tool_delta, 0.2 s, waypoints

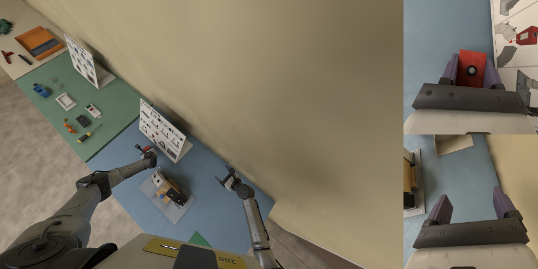R 125 843 87, -57 58 59, 72 0 69, 80. L -394 955 261, -45 68 58, 79 1 61, 45. Base. Head 10 68. Camera 1803, 0 93 37, 100 0 0

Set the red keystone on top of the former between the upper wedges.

R500500500 L509500491500500500490 B500500500
